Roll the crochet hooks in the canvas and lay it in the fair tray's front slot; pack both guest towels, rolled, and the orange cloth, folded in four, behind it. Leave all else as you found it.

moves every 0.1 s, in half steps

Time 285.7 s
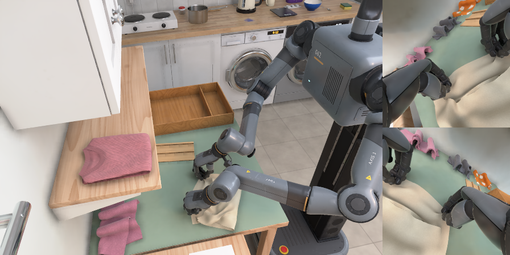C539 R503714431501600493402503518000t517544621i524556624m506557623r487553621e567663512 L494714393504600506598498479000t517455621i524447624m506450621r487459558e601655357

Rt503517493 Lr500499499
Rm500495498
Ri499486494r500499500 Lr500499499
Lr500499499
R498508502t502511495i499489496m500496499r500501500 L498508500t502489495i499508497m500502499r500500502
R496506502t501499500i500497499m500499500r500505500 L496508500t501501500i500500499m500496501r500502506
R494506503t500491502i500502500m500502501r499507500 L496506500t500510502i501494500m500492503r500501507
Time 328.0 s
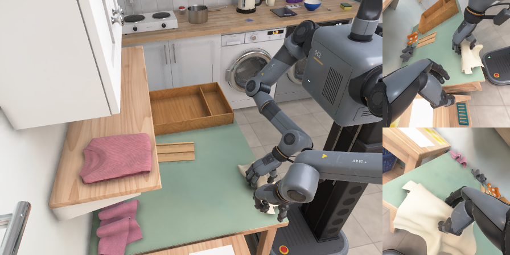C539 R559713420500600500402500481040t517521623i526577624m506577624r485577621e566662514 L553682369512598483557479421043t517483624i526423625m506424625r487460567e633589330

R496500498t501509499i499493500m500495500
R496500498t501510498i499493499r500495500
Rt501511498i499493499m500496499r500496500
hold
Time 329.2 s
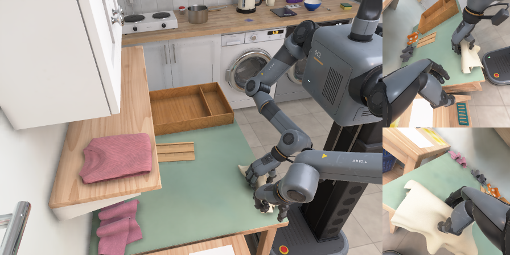C539 R558712419500600500402500481038t517519624i526574625m506573624r485570621e566662514 L553682369512598483557479421043t517483624i526423625m506424625r487460567e633589330

Rt500503500
hold
R498502500r500498500
R496502500
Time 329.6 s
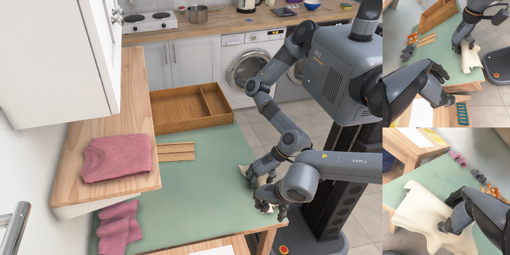C539 R558712419500600500402500481038t517519624i526574625m506573624r485570621e566662514 L553682369512598483557479421043t517483624i526423625m506424625r487460567e633589330

R490500499t500503499r500498500e492494499
R486500499e490492499
R480500500i500499500 L500500500
R476500500t500503500
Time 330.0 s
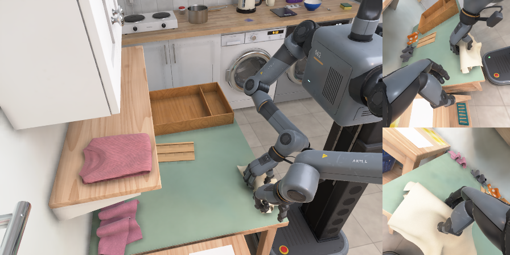C539 R555712419500600500402500481038t517518623i526574625m506573624r485569621e564660514 L553682369512598483557479421043t517483624i526423625m506424625r487460567e633589330

R472500499
R468500499
R466500500
R466500500
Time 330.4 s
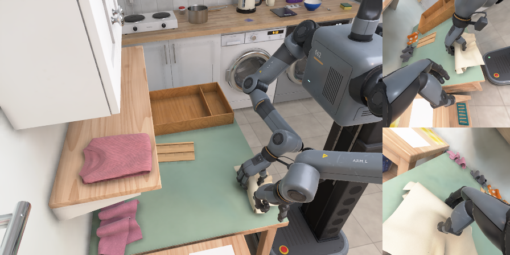C539 R549712419500600500402500481038t517519624i526574625m506573624r486568621e563659514 L553682369512598483557479421043t517483624i526423625m506424625r487460567e633589330

R466502502
R468502501e486488503
R468502501
R466502500
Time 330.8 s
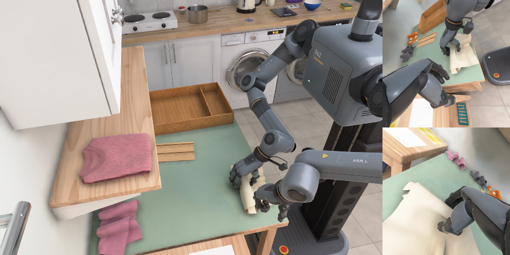C539 R541712419500600500402500481038t517519624i526574625m506573624r486568621e560657515 L553682369512598483557479421043t517483624i526423625m506424625r487460567e633589330

R466502500
R466502500
R468502501
R472502501
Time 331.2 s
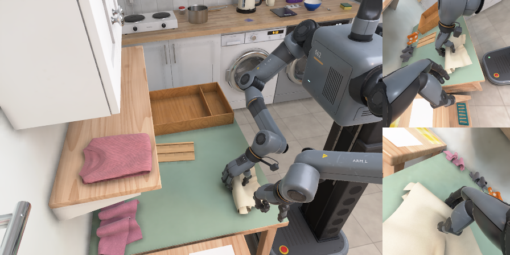C539 R534712419500600500402500481038t517519624i526574625m506573624r486568621e559656515 L553682369512598483557479421043t517483624i526423625m506424625r487460567e633589330

R478500500
R482502500
R484502500
R488500501
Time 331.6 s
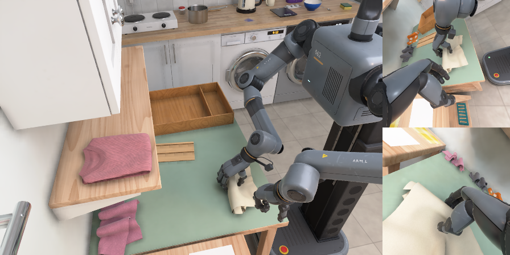C539 R530712419500600500402500481038t517519624i526574625m506573624r486568621e558655514 L553682369512598483557479421043t517483624i526423625m506424625r487460567e633589330

hold
hold
hold
hold
R500502500t500505499i500498499
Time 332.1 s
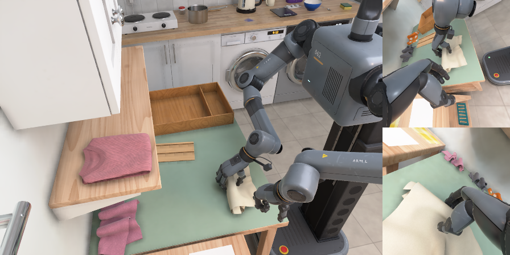C539 R529712419500600500402500481038t517519624i526574625m506573624r486568621e558655515 L553682369512598483557479421043t517483624i526423625m506424625r487460567e633589330

Rt500509499i500496499m500498500
R500502500t501513498i499493499m500497500
Rt501514498i499492499
Rm500497499r500498500
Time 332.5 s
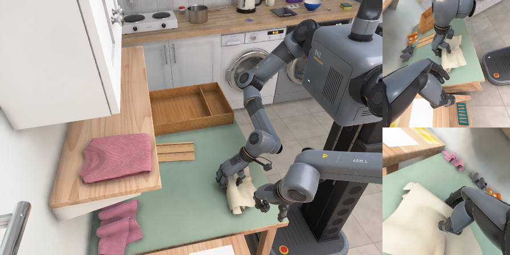C539 R529711419500600500402500481031t517524623i526572625m506571624r486568621e558655514 L553682369512598483557479421043t517483624i526423625m506424625r487460567e633589330

Rt501512498i499492499m500496499r500498500
R500508502t501510498r500498500
R500510502t501511498r500498500
Ri499492498m500496499r500498500
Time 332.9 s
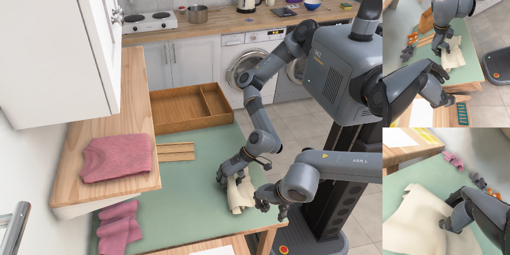C539 R529711419500600500402500481028t517526623i526571625m506570624r486567621e558655514 L553682369512598483557479421043t517483624i526423625m506424625r487460567e633589330

Rt501512497r500498500
R500512502r500498500
Rr500498500
Rm500497500
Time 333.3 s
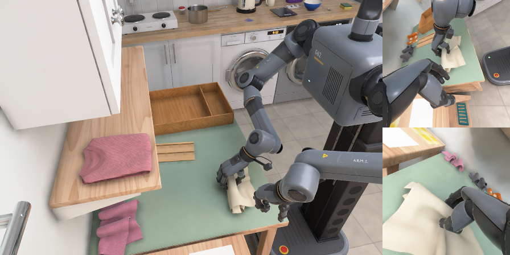C539 R529711419500600500402500481023t517528622i526569624m506568624r486566622e558655514 L553682369512598483557479421043t517483624i526423625m506424625r487460567e633589330

hold
hold
Ri499493499
Rr500498499
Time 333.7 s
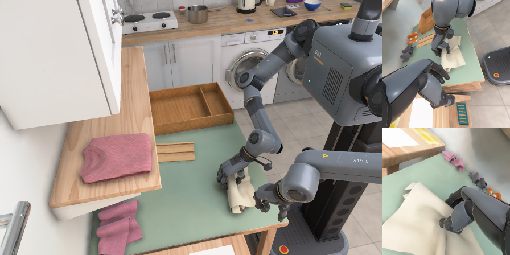C539 R529711419500600500402500481022t517529622i525568624m506567624r486565622e558655514 L553682369512598483557479421043t517483624i526423625m506424625r487460567e633589330

Rt501510498
Ri499493498m500497499
Rr500498500
Ri500494499
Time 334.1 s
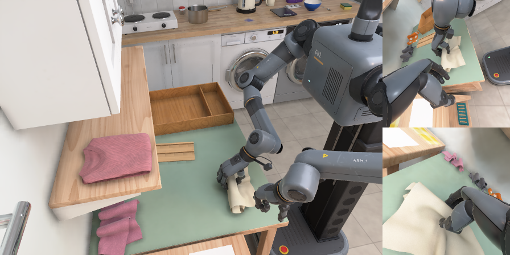C539 R529711419500600499402500481022t517528622i525567624m506566624r486565621e558655514 L553682369512598483557479421043t517483624i526423625m506424625r487460567e633589330

Rt501510498
Rt501509498
Rm500498500r500497499
Rt501506499i500497499m500499500
Rt501505500
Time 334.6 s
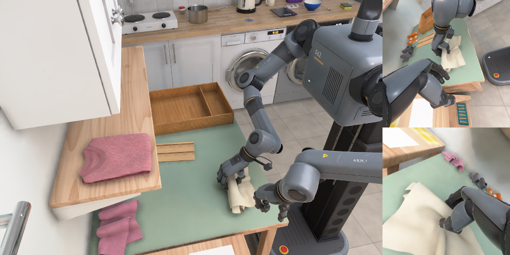C539 R529711419500600499402500481021t517528623i525567624m506566624r486564621e558655514 L553682369512598483557479421043t517483624i526423625m506424625r487460567e633589330

hold
Rt500506499
hold
Rt500505499i500497500
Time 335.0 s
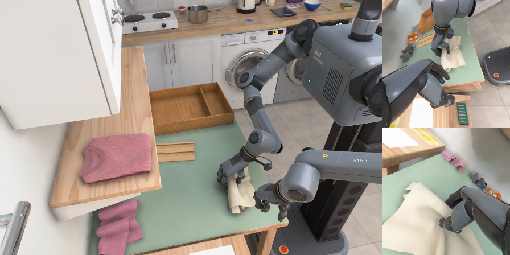C539 R529711419500600499402500481021t517528623i525567624m506566624r486564621e558655514 L553682369512598483557479421043t517483624i526423625m506424625r487460567e633589330

hold
Rt500506499
R498512502502500498500t501509498i500494498m500498499
R498512502502500496500t501510498
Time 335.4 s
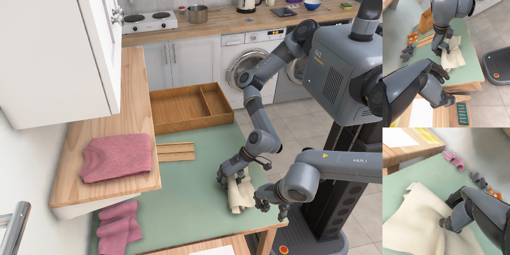C539 R529711419502600500402502481021t517528623i525566624m506566624r486564621e558655514 L553682369512598483557479421043t517483624i526423625m506424625r487460567e633589330

R498510502501502494500t501511498m500497500e496496496
R496510502503502492500t500505499i500497500m500499500
R496508500503500490500
R494508501505500487500
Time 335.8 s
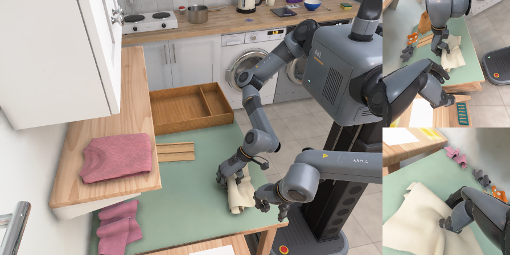C539 R529711419509600501402509481022t517527623i525566624m506566624r486564621e557654514 L553682369512598483557479421043t517483624i526423625m506424625r487460567e633589330

R494506501504500483500
R494504501504500481500t501508499i500497499m500499500
R494504501504500481500i500496499m500498500
R496504500504500481500t500507499i500497499m500499500
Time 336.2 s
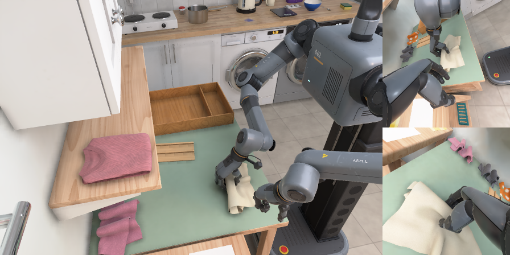C539 R528711419522597504404522482021t517527623i525565624m506565624r486563621e556653512 L553682369512598483557479421043t517483624i526423625m506424625r487460567e633589330

R496504500504500481500r500497500
R494504499504500481500m500499500
R494504499504500481500i500498500
R496502498504500481500
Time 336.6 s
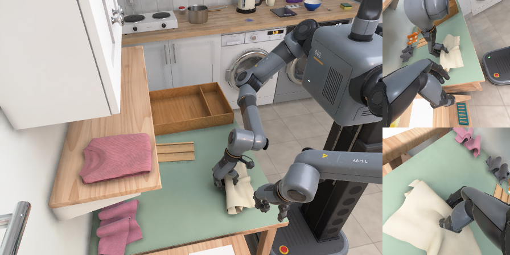C539 R527711419535593507408536482021t517527623i525565624m506565624r486562621e554651509 L553682369512598483557479421043t517483624i526423625m506424625r487460567e633589330

R496504498504500479500
R496502500504500479500
R496502500504500481500i500497500
R496502498504500481500
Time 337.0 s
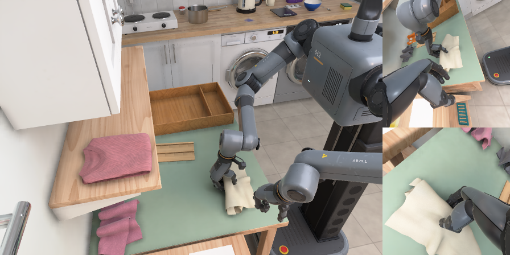C539 R527711418548587509415549484020t517528623i525565625m506565624r486562621e553650506 L553682369512598483557479421043t517483624i526423625m506424625r487460567e633589330

R496502498504500481500r500498500
R496500498504500481500t501507498i500497499m500498499
R494500499504500481500
R494500499504500481500t501507499r500498499
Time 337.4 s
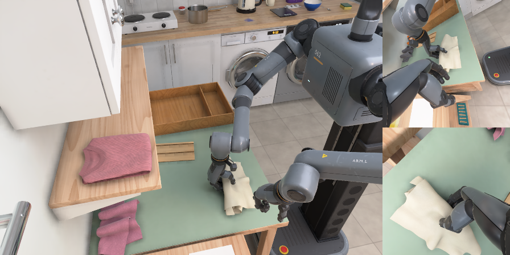C539 R526711418561579512423562486019t517529623i525564624m506564624r486562622e552648501 L553682369512598483557479421043t517483624i526423625m506424625r487460567e633589330

R496500498502500482500m500499500
R496500500502500484500
R496500500504500483500
R496500500505500485500r500498500
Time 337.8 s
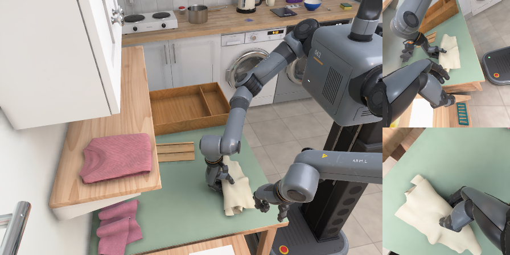C539 R525711418571570514432572487017t517530624i525564624m506564624r486561621e552646495 L553682369512598483557479421043t517483624i526423625m506424625r487460567e633589330

R498500498503500490500
R498500500501500492500i500497500m500499500
R500500500499500492500t500507499r500498499
Rt500508498i500496499m500498500
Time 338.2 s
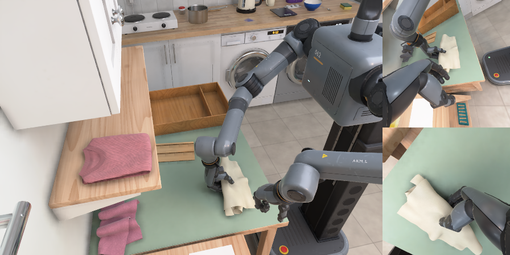C539 R525710418575565514436576488017t517530624i525564625m506563624r486561621e552645492 L553682369512598483557479421043t517483624i526423625m506424625r487460567e633589330

R500502500502500498500t500509498i500495499r500497499
Rm500497500
R500500500t501510497m500498499
Rt501511497i500494498m500497499
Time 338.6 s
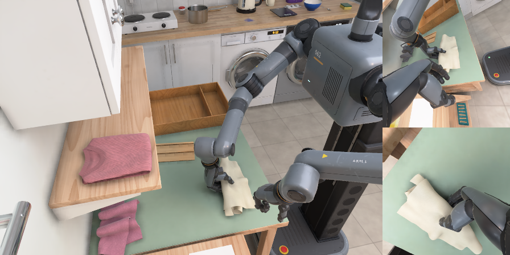C539 R525710418575564515437577488017t517530624i525563625m506562624r486560621e552644491 L553682369512598483557479421043t517483624i526423625m506424625r487460567e633589330

hold
Rt501512497r500497500
hold
hold
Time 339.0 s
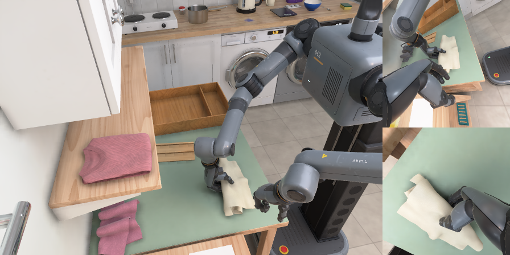C539 R525710418575564515437577488016t517530624i525563624m506562624r486560622e552644491 L553682369512598483557479421043t517483624i526423625m506424625r487460567e633589330

Rr500497499
Rt501513497
Ri500494499
Rt501514496m500497499
Rt501518495i499491498m500496499
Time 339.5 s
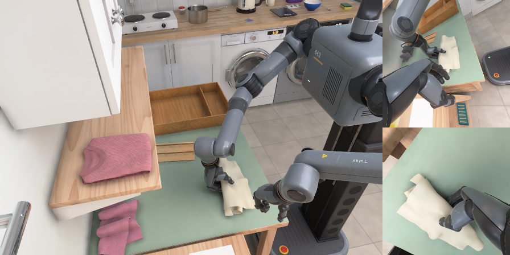C539 R525710418575564515437577488016t517530624i525563624m506562624r486560622e552644491 L553682369512598483557479421043t517483624i526423625m506424625r487460567e633589330

R502498500498500502500t501519494
R502494502498500504500m500495498r500495498
R502492502499500506500t502519494i499491497e494500517
R502492502499500508500t501514496i499493498m500496499
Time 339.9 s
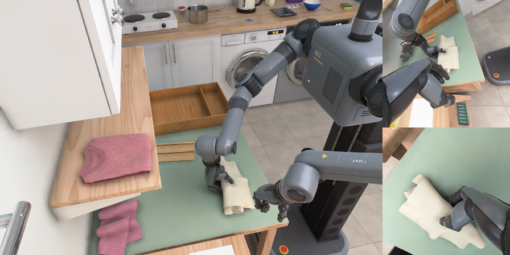C539 R525710418573567514434574488013t517532623i525562624m506562624r486559622e551645493 L553682369512598483557479421043t517483624i526423625m506424625r487460567e633589330

R504490502499500508500t501508498i500496499m500497499r500497499
R504488502497500508500
R504488502497500510500t501509498
R504488502497500512500
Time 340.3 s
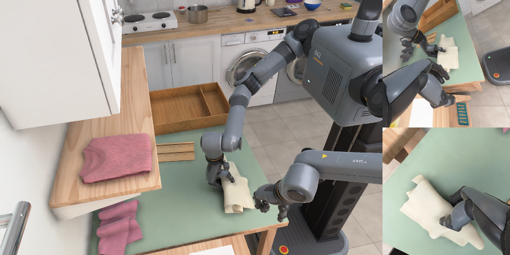C539 R526708418568572513429569486014t517531624i525562624m506561624r486559622e551646498 L553682369512598483557479421043t517483624i526423625m506424625r487460567e633589330

R504486502497500512500
R504486502497500512500t501512496i500494498m500497499
R504488502499500512500t501514496i499493498m500496499
R504488500497500510500t501516495i499492498r500497499
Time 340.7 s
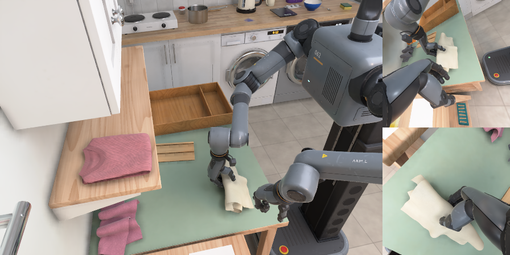C539 R527705419560579512423562485013t517532624i525562624m506561624r486559622e551647502 L553682369512598483557479421043t517483624i526423625m506424625r487460567e633589330

R504488500497500510500t501518494i499491497m500495498r500496499
R504488502497500512500t502519494i499490497
R504488502497500512500
R502488502499500512500m500495498r500496498
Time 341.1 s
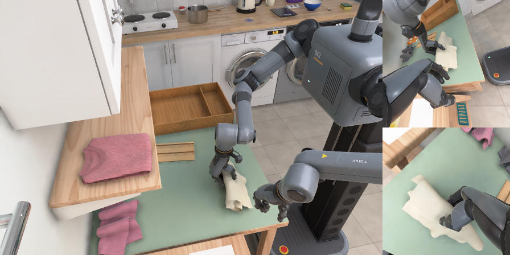C539 R527703419553584510417554484013t517532624i525561624m506561624r486559622e551648506 L553682369512598483557479421043t517483624i526423625m506424625r487460567e633589330

R504488500499500512500
R504490500497500510500t501515495m500496499
R502492502497500508500
R502492502499500508500i499491497r500498499
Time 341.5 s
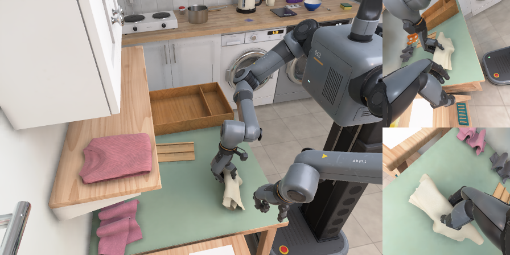C539 R528701419546588508413547483005t517538622i525560624m506559624r486558621e551648508 L553682369512598483557479421043t517483624i526423625m506424625r487460567e633589330

R502492500499500508500m500496499
hold
R500496500500500502500
R500498500500500502500
